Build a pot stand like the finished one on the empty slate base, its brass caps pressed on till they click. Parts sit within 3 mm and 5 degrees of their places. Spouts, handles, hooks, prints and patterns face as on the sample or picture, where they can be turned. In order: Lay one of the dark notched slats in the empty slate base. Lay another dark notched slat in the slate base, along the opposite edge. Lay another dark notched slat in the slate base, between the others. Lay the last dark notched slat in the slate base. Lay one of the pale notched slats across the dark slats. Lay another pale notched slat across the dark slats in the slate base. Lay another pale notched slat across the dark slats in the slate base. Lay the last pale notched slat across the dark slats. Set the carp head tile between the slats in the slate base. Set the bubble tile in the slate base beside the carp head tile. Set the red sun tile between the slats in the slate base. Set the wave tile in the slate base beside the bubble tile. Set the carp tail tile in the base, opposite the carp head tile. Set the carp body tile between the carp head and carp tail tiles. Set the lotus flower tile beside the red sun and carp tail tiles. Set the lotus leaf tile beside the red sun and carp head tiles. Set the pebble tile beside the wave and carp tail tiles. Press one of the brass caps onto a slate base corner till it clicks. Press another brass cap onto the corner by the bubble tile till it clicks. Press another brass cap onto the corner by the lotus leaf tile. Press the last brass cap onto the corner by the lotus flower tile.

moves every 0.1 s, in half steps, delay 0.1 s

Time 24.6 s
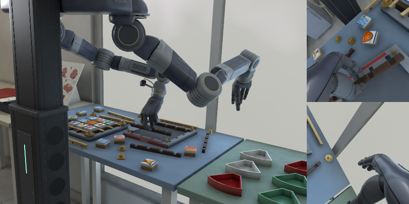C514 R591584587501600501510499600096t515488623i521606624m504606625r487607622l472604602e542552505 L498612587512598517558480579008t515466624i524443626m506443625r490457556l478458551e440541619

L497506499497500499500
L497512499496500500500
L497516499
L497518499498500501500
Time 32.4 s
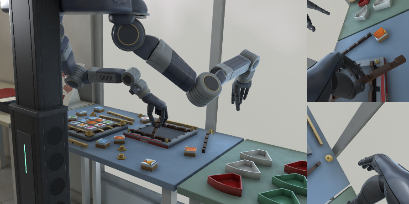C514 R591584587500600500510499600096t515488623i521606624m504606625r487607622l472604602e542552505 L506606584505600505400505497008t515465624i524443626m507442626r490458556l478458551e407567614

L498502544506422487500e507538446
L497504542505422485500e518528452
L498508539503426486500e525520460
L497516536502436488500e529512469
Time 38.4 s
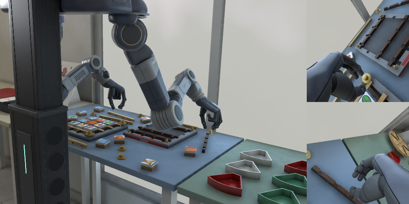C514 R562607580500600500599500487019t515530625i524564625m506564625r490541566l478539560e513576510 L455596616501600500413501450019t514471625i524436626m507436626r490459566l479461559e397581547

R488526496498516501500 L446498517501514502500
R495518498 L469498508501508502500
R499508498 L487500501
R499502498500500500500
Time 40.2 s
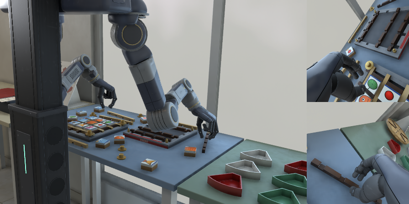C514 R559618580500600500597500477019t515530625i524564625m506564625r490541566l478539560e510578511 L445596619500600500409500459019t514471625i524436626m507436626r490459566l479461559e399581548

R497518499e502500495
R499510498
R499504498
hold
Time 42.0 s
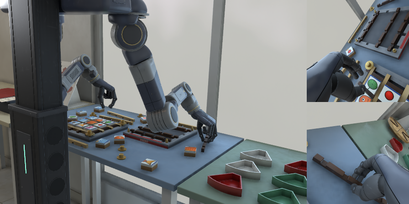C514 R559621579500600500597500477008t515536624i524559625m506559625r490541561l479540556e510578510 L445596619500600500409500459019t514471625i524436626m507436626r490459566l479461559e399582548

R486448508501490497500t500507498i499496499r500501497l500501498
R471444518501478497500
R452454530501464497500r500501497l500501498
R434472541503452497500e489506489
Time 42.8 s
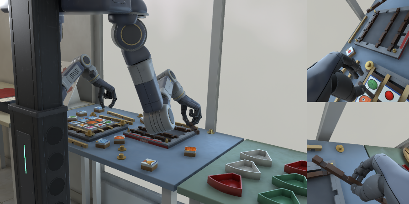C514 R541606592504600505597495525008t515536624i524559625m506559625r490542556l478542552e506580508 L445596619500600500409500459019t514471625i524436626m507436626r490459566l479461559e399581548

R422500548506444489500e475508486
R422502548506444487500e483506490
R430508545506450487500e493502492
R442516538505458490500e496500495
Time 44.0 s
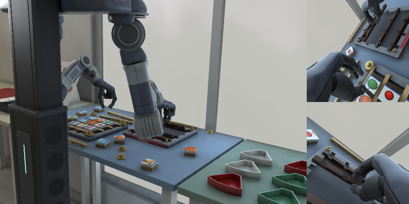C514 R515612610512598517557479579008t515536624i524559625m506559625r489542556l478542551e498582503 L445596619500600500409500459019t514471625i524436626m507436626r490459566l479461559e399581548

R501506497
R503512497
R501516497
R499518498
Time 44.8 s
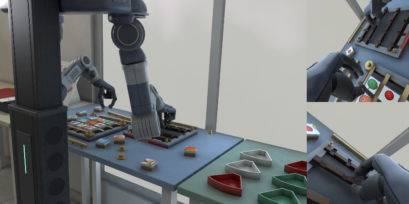C514 R515617610512598517557479579008t515536624i524559625m506559625r489542556l478542551e496583502 L445596619500600500409500459019t514471625i524436626m507436626r490459566l479461559e399581548

R497504499503500501500t501508498m500497499
R499502498503500503500
R498500494500500504500
R496502491495500504500
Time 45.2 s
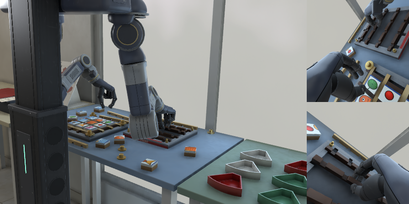C514 R515618610511598518557478579008t515536624i524559625m507559625r489542556l478542551e494583502 L445596619500600500409500459019t514471625i524436626m507436626r490459566l479461559e399581548

R500504496487500510500
R503502503480500514500
R504502505480500514500
R504502505485500512500
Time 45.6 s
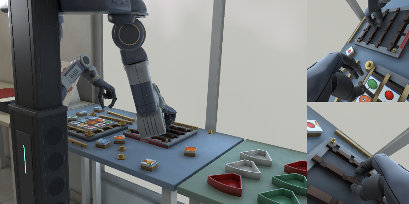C514 R515619610504600509558490581008t515536624i524559625m507559625r489542556l478542551e502581505 L445596619500600500409500459019t514471625i524436626m507436626r490459566l479461559e399581548

R501500502492500507500
hold
hold
hold
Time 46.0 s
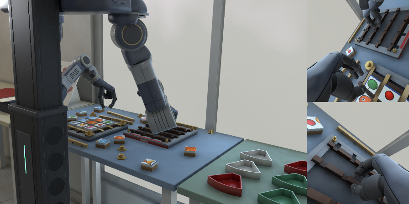C514 R515619610498600502559500581008t515536624i524559625m507559625r489542556l478542551e508579510 L445596619500600500409500459019t514471625i524436626m507436626r490459566l479461559e399581548

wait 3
R499500498
hold
hold
R501500497t500506498i500497499m499498499
Rt500502500i500499500m500499500
R501500497t500499500i500501500m500501500
Rt500498500i500502500m500502500
R499492498t500497500i500503500m500504500
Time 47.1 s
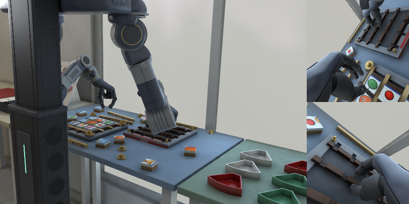C514 R515619610498600502559500581010t515534625i524560625m507560625r489542556l478542551e508579509 L445596619500600500409500459019t514471625i524436626m507436626r490459566l479461559e399581548

R499480498t500497500i500504500
R501466502t500497500i500502500r500499502l500499502
R503458507499500498500r500499504l500499503
R512460525497502499500r501497505l501498505e544476541
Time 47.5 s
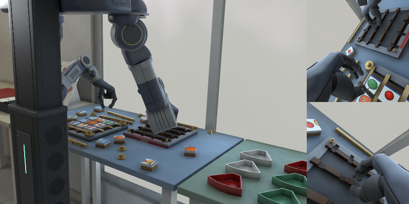C514 R516614610499600502559500581017t515531624i524563625m507563625r490542557l478542552e511578512 L445596619500600500409500459019t514471625i524436626m507436626r490459566l479461559e399581548

R525466548r500499506l501499503e555464558
R536476570497500499500e550456573
R545486586r500501503l500500502e540452581
R547496591r500500502e530450581
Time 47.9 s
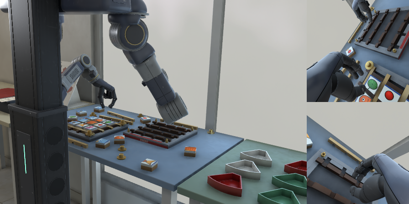C514 R523608623499600499559501581018t515531624i524563625m507564625r490540564l478540556e522568527 L445596619500600500409500459019t514471625i524436626m507436626r490459566l479461559e399581548

R545502587r500500502e517452577
R539510573l500500501e505460567
R530518555e496470551
R519522531501500497500
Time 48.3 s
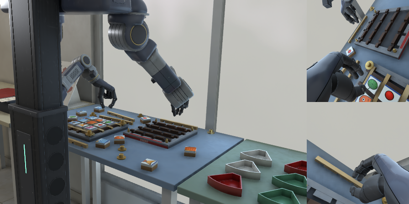C514 R531609639499600499559501580018t515531624i524563625m507564625r490540566l478540558e524560540 L445596619500600500409500459019t514471625i524436626m507436626r490459566l479461559e399581548

R508522510l501499501
R502514499
hold
hold
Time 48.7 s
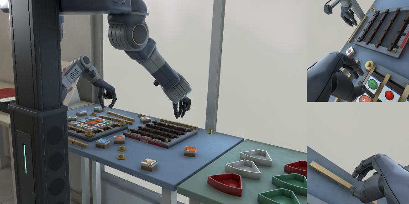C514 R534613644500600499559501580018t515531624i524563625m507564625r490540566l479539559e523558544 L445596619500600500409500459019t514471625i524436626m507436626r490459566l479461559e399581547

R499508496
R497516497502500499500
R497522497
R497524497
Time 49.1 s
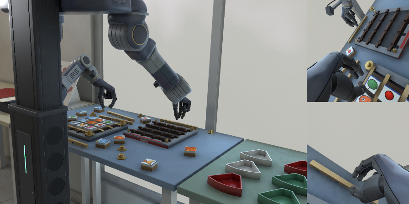C514 R534615644500600500560500580018t515531624i524563625m507564625r490540566l479539559e522559543 L445596619500600500409500459019t514471625i524436626m507436626r490459566l479461559e399581548

R499524496
R499522498
R499516498
R497510499
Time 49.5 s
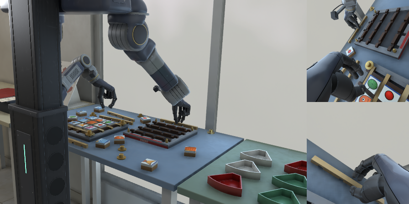C514 R534621644500600500559500580018t515531624i524563625m507564625r490540566l479539559e520561543 L445596619500600500409500459019t514471625i524436626m507436626r490459566l479461559e399581548

R499506498
hold
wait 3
Rt500505500i500495500m500495500
hold
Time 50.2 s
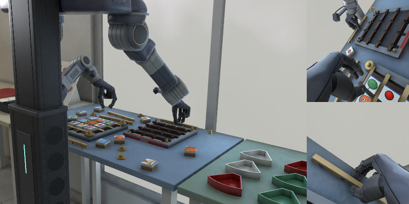C514 R534622644500600500559500580018t515531624i524563625m507564625r490540566l479539559e520561544 L445596619500600500409500459019t514471625i524436626m507436626r490459566l479461559e399581548

Rt500505500i500495500m500494500
Ri500494500m500494500
Rt500503499i499498499m500499499
Rt500508497i499498498m499498498r500500498l500500499
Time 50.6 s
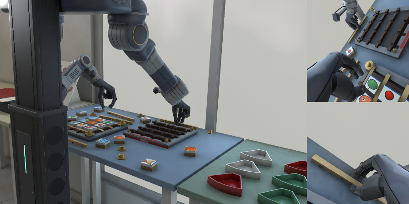C514 R534622644500600500559500580009t515533625i524557626m507557626r490540566l479539559e520561544 L445596619500600500409500459019t514471625i524436626m507436626r490459566l479461559e399581548

Rt501511496i499498498m499498497r500500497l501500497
Rm500496498
R499492498t501508498i499495499r500500497l501501497
R499482498r500500497
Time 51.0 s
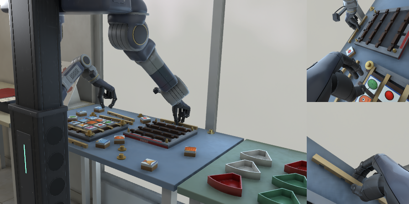C514 R534622644500600500559500580008t515536624i524559625m506559625r490540563l479539557e520561544 L445596619500600500409500459019t514471625i524436626m507436626r490459566l479461559e399581548

R499466496l500500498
R499450492501496502500r500500497l500500498
R498442477501482502500e528496472
R496444457501464502500r500501497l500501498e537504447
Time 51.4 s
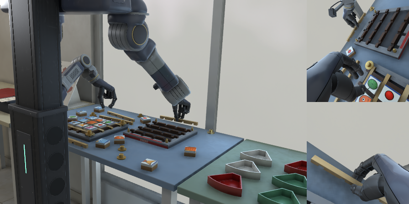C514 R533615643500600500558500581008t515535624i524558625m507559625r490540560l479540554e522560542 L445596619500600500409500459019t514471625i524436626m507436626r490459566l479461559e399581548

R492458436501446502500
R493478421503434503500
R493492417507428506500r500501498l500501499
R490498416509426507500
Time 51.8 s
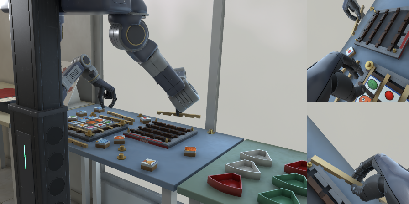C514 R532606628498600502518498598008t515535624i524558625m507559625r490541558l478541552e529564521 L445596619500600500409500459019t514471625i524436626m507436626r490459566l479461559e399582548

R490500416511426506500
R490500416511426506500r499502499l500500499
R490500416513428506500
R492502415513428506500
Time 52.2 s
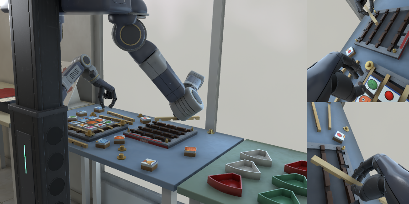C514 R530606610491599508463490592008t515535624i524558625m507559625r490543556l478542551e529566507 L445596619500600500409500459019t514471625i524436626m507436626r490459566l479461559e399582548

R493508421512432504500e509492479
R493514432513440501500e509492486
R495522450510456503500
R496526474505476502500
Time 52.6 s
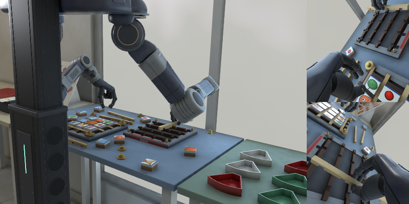C514 R528608595485598512428481566008t515535624i524558625m507559625r489543556l478542551e530566503 L445596619500600500409500459019t514471625i524436626m507436626r490459566l479461559e399582548

R497520488
R498510494498498501500
hold
hold
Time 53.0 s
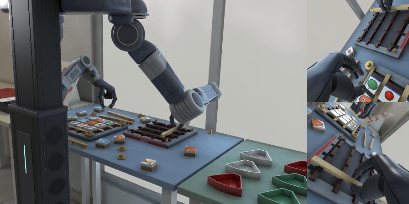C514 R528612592483598512421479558008t515535624i524558625m507558625r489543556l478542551e529566503 L445596619500600500409500459019t514471625i524436626m507436626r490459566l479461559e399582548

R497498499500500500500
hold
hold
R498498501
hold
hold
R497498499
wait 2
R498504501
R501510502499500503500
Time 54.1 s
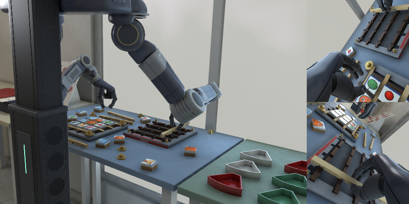C514 R528612592483598512421479558008t515535624i524558625m507558625r489543556l478542551e529566504 L445596619500600500409500459019t514471625i524436626m507436626r490459566l479461559e399582548

R500514500497500503500
R498516501
R498516501
R497514499500502500500
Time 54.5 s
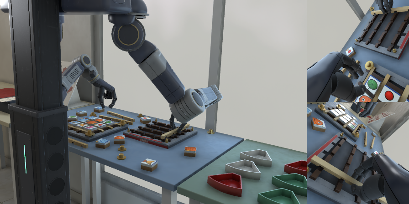C514 R528616592481598511421478558008t515535624i524558625m507558625r489543556l478542551e529566506 L445596619500600500409500459019t514471625i524436626m507436626r490459566l479461559e399582548

R497508499
R499504498
R503502497
R504500494499500498500
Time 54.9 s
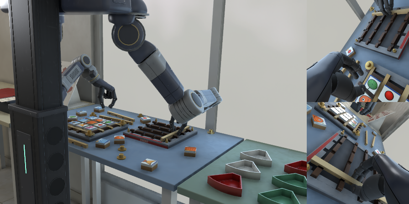C514 R528617592481598511422478559008t515535624i524558625m507559625r489543556l478542551e529567505 L445596619500600500409500459019t514471625i524436626m507436626r490459566l479461559e399582548

R503500497495500493500
R497500499490500487500
R494500502489500483500
R494502502488500481500e515486505
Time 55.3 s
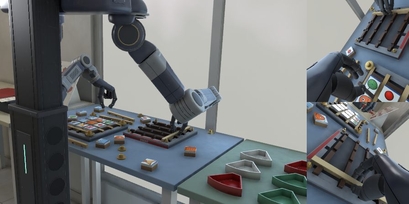C514 R529618592488599506421487560008t515535624i524558625m507559625r489543556l478542551e530566506 L445596619500600500409500459019t514471625i524436626m507436626r490459566l479461559e399582548

R494502502490500485500
R494500502492500490500
R496500500496500495500
hold
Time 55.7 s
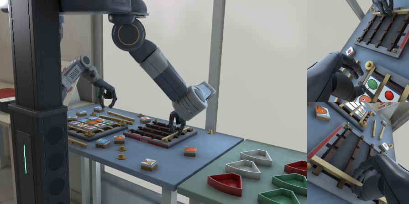C514 R528618592497600499420498560008t515535624i524558625m507559625r489543556l478542551e532564507 L445596619500600500409500459019t514471625i524436626m507436626r490459566l479461559e399581548

R497498499
hold
Rt501506498i499497499m499497499 L498500501
Rt500502500i500499500m500499500 L498502507500496500500
Rt500499500i500501500m500501500 L500504517500492500500
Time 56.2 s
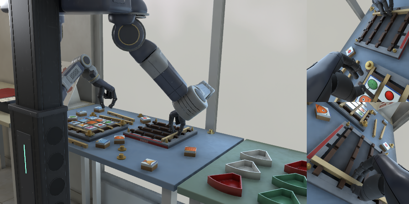C514 R528619592498600499420499560008t515535624i524558626m506559625r489543556l478542551e532564507 L445597620500600500409500459019t514471625i524436626m507436626r490459566l479461559e399581548

Rt500498500i500502500m500502500 L504508531500484500500
Rt500496500i500503500m500503500 L506514547500476500500
R498490501t500496500i500504500m500504500 L507520568500468500500
R497480499t500496500m500503500 L510524584502462499500
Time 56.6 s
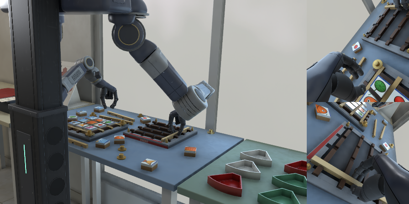C514 R528618592498600499420499560015t515532624i524562626m507562625r489543556l478542551e532564507 L447600631500600499418499443019t514471625i524436626m507436626r490459566l479461559e396583556

R499464498r500498502l501499502 L513528592502456499500
R499448498501500497500r500499504l500499503 L513532592502454499500
R500428496501502497500r500498507l501498506 L512536579502462499500
R506410489500504500500l500500504 L509536561501470497500
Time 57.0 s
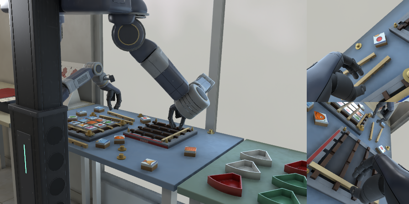C514 R528607592499600500420499561018t515530624i524564626m507564625r490542560l478540554e534562505 L450607650499600499440499420019t514471625i524436626m507436626r490459566l479461559e390584573

R517404478500510500500r500500504l500500502e525472482 L503530535501482497500
R526408468501516497500r500500502l500500502e523472472 L501524513502492499500
R538426455500522500500r500500502e512482459 L501514502
R551448443500528500500
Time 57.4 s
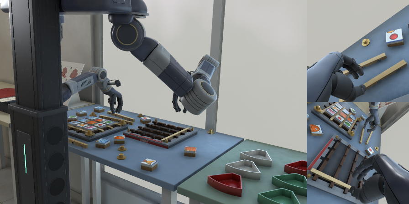C514 R533589587500600500426500568018t515530624i524564626m507564625r490541564l478540557e538557501 L451613655500600500447500415019t514471625i524436626m507436626r490459566l479461559e390583575

R560472433500534500500r500500502l501500501
R565490429500538500500l501500501 L497498499
R559498436500534500500r500499501
R548500447500528500500e482502460
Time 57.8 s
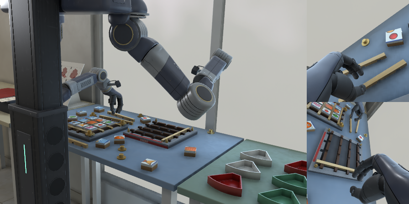C514 R547583572500600501447499585018t515530624i524564626m507564625r490541566l479540559e534558488 L451613655500600500447500415019t514471625i524436626m507436626r490459566l479461559e390584575

R533500463497520499500l500499501
R519498477497512499500
R507498491
hold
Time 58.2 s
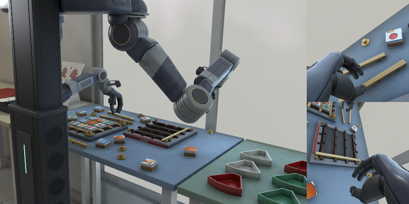C514 R554583565500600500459500591018t515530624i524564626m507564625r490540566l478539560e531559481 L451613655500600500447500415019t514471625i524436626m507436626r490459566l479461559e390584575

R497500499
hold
L497500499
L499506496
L498516494
L497522497
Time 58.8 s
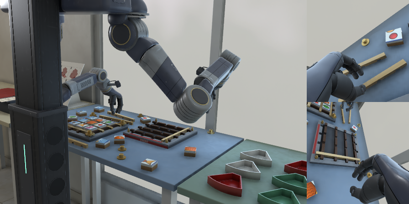C514 R554584565500600500458500591018t515530624i524564626m507564625r490540566l478539560e531559481 L451613655500600500447500415019t514471625i524436626m507436626r490459566l479461559e390584575

L497524499
L497526499
L497524499
L497518499
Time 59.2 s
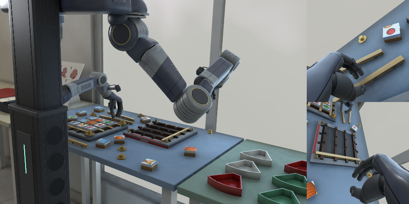C514 R554584565500600500458500591018t515530624i524564626m507564625r490540566l478539560e531559481 L451619655500600500447500415019t514471625i524436626m507436626r490459566l479461559e390584572

L497512499
L497506499
hold
hold
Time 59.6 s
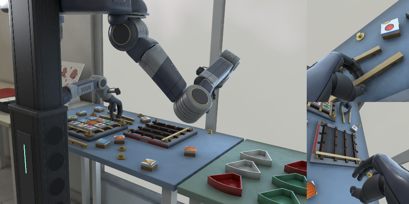C514 R554584565500600500458500591018t515530624i524564626m507564625r490540566l478539560e531559481 L450622655500600500447500415019t514471625i524436626m507436626r490459566l479461559e391584571

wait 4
L498498501t501494500i500506500m500506500
hold
Lt500494500i500506500m500506500
Li499506500m500506500
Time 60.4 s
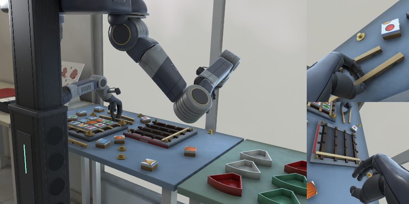C514 R554584565500600500458500591018t515530624i524564626m507564625r490540566l478539560e531559481 L450622655500600500447500415010t515466625i524441626m507441626r490459566l479461559e391584571

Lt500497499i499502499m499502499
Lt501492497i499503498m499503497r500500498l500500499
Lt501488496i499503498m499503497r500500497l501500497
Lt501490497
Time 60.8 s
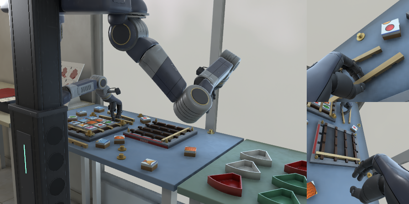C514 R554584565500600500458500591018t515530624i524564626m507564625r490540566l478539560e531559481 L450622655500600500447500415008t515466624i524442625m506442625r490459565l478461559e391584571

L497492499i499505498m500505498r500500497l501499497
L497484499r500500497
L501468497i499505499l500500498
L504452494498504501500r500500497l500500498e489498526
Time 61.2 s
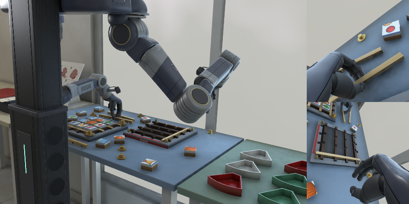C514 R554584565500600500458500591018t515530624i524564626m507564625r490540566l478539560e531559481 L450620655500600500447500415008t515465624i524442625m506442625r490459561l479460555e391584571

L515444483499516503500e487496533
L533446470500530500500r500500497l500499498e490496534
L553458453499546498500
L564476445499558498500
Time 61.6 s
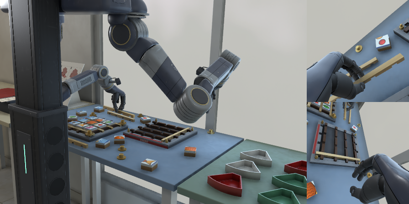C514 R554584565500600500458500591018t515530624i524564626m507564625r490540566l478539560e531559481 L456608650500600500434500425008t515465624i523442626m506442625r491459558l479459553e389583577

L571490440499562496500r499499498l500499498
L572498437496564495500
L572500437496564491500
L572500437496564489500r500498499
